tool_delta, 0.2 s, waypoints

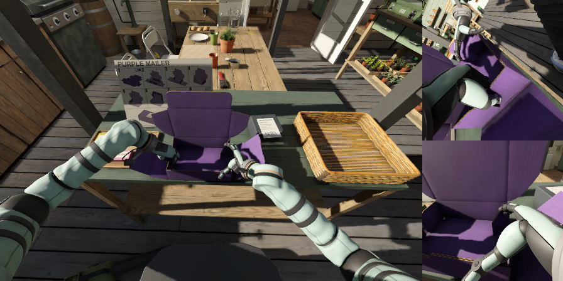R 40 518 319, -73 67 15, 21 0 98, 81, tips 18 -32 88, 21 111 90, 6 111 90. L -154 537 329, 0 99 10, -100 0 1, 0, tips 12 -34 103, 17 -43 105, 5 -44 105. Base. Head 0 45. Camera 578, 0 78 63, 100 0 0

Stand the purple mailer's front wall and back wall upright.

R496501504502500501500t490501501i476490500m511498501 L500500501500500500501t500501500i500499500m500498500 B500500500 E501500
